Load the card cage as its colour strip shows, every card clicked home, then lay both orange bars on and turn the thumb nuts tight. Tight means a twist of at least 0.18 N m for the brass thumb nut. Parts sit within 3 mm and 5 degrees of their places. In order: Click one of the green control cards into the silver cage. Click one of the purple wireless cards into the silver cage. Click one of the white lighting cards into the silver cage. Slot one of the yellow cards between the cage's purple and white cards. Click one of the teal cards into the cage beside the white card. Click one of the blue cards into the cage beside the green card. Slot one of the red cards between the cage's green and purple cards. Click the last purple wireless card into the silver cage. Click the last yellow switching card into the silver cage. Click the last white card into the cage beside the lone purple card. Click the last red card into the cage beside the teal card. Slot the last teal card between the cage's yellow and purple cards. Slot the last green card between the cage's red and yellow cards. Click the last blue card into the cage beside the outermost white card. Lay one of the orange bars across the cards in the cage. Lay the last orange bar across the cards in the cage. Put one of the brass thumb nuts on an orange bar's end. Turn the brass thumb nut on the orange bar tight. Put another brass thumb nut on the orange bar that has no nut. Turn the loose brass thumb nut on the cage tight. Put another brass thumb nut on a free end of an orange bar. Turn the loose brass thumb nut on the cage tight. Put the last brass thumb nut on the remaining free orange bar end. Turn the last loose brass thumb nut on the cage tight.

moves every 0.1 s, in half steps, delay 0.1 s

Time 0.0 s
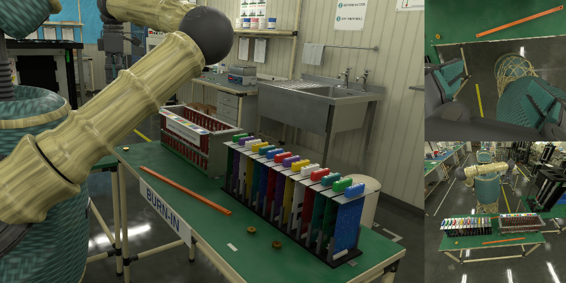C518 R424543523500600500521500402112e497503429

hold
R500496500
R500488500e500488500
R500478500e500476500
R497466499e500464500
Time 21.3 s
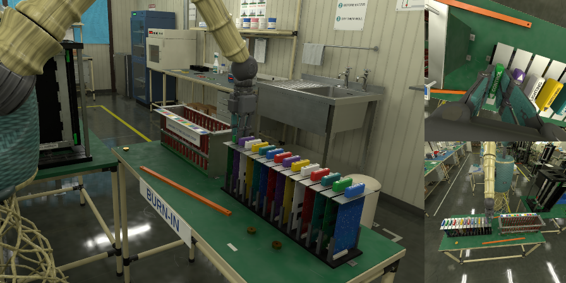C518 R527587522500600499554499416014e458437485

R500498500
R500488500
R500474500
R498456501
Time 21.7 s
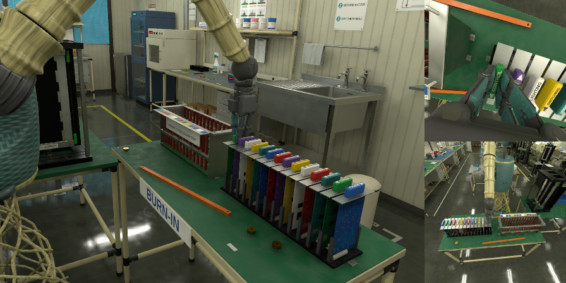C518 R527587522500600499554499416012e458437485

R498442501
R498432501
R497424499
R499406498
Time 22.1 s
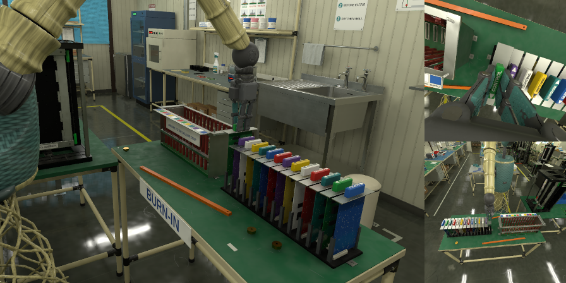C518 R527577523500600499554499416012e453431482

R500390500
R498380501
R495376504
R485390521
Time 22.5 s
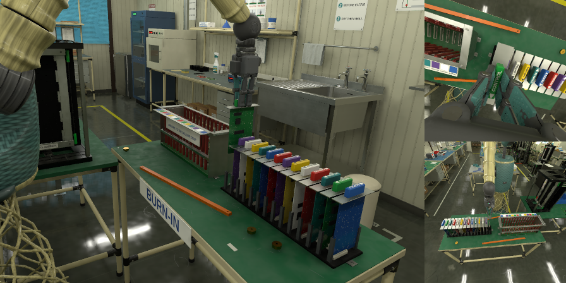C518 R527553523500600499554499416012e443422475

R475410544
R457442575
R443464600
R434484610
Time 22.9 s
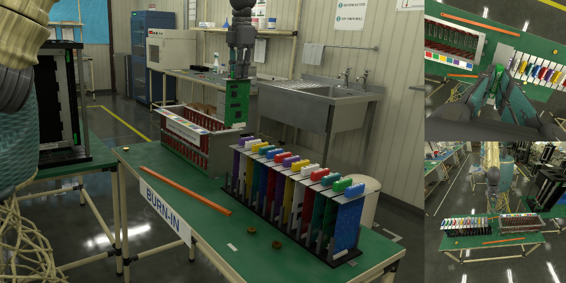C518 R522533532500600499554499416012e432417476

R433494613e459512564
R433500613e461516565
R433500613e464518562
R434500610501498502500e467520558
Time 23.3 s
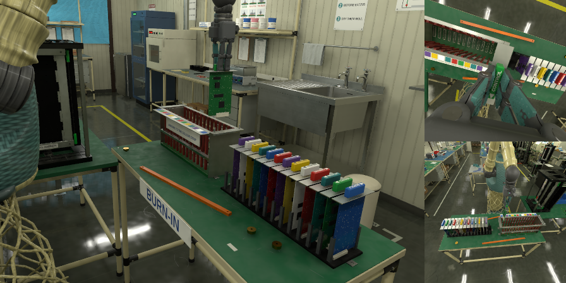C518 R508531556500600499554499416012e422420490

R434500610
R435500612e489522543
R433500613e502522533
R436498609e515522526
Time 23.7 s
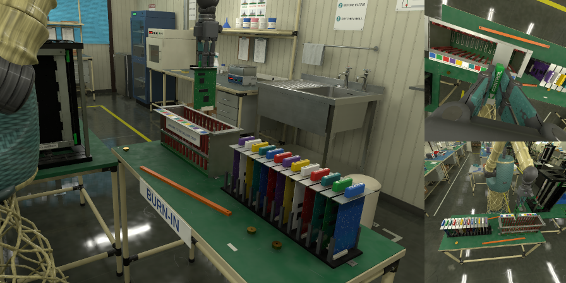C518 R496531577500600498555499416012e416424502

R436500609e527526524
R435498612e525532531
R436500609e520538539
R436498609e523542542
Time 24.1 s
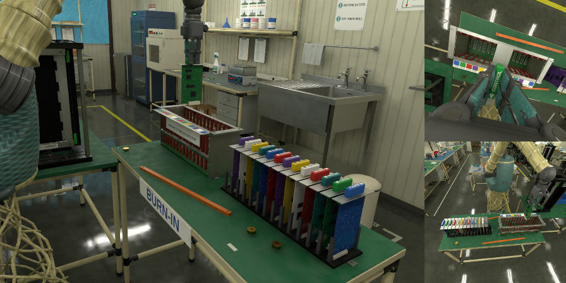C518 R480531604500600498555498416012e420431509

R437500602e518546546
R448506585e518544540
R460512567503502501500e516540535
R478514541e515528522
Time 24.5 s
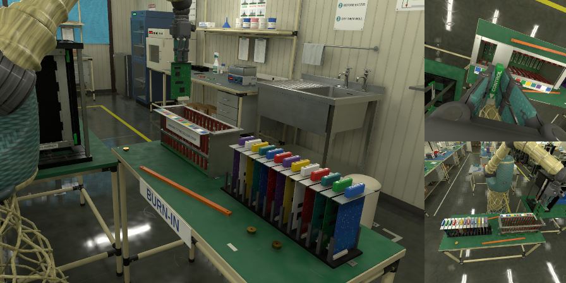C518 R467532626500600498555498416012e423440519

R488516520e515518511
R496512506e517508500
Re518504497
hold
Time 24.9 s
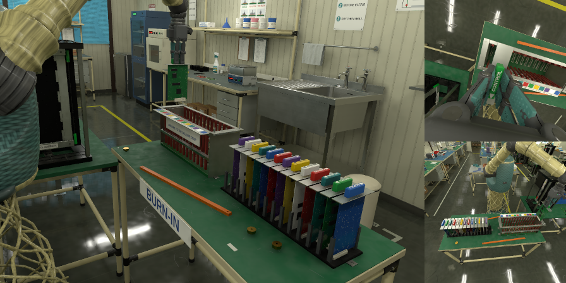C518 R463535632500600499554499416012e426445522

R500500500
hold
hold
R503522497499500498500
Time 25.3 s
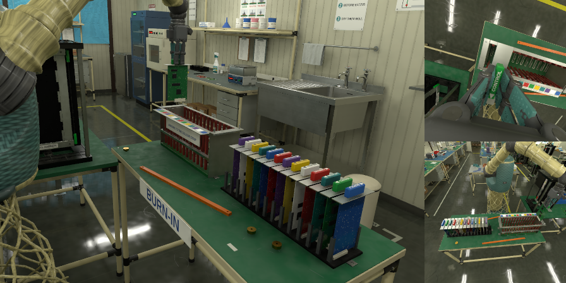C518 R463536632500600499554499416012e428445522

R507544495500498496500
R506554498
R502544499
R499536498
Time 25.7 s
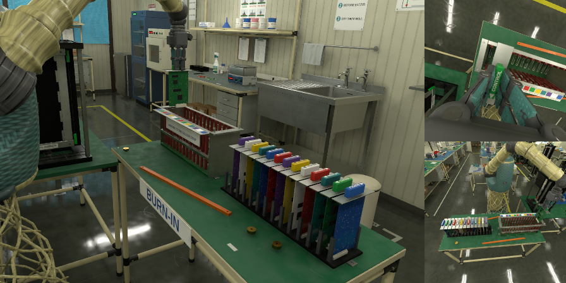C518 R464543632502600499555498416012e428447523

R500526500
R500514500
hold
hold
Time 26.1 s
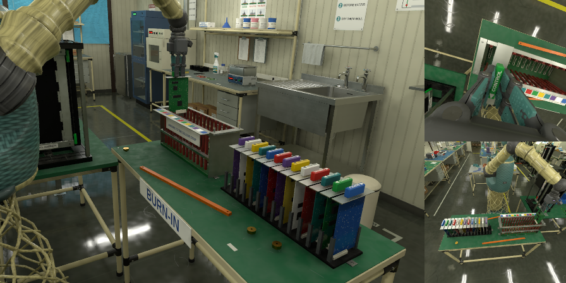C518 R464549631502600499555498416013e429448524

hold
hold
R498528501
R500562500
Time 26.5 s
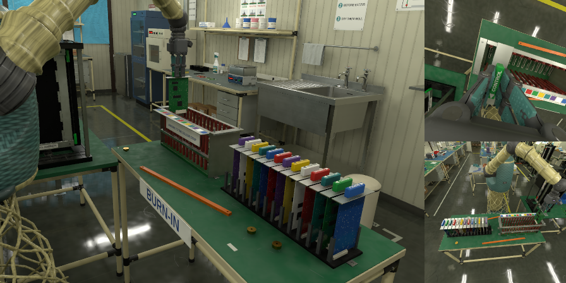C518 R464549631502600499555498416012e429448524

R501590502
R501598502
R500602500e531544520
R500596500e544546513
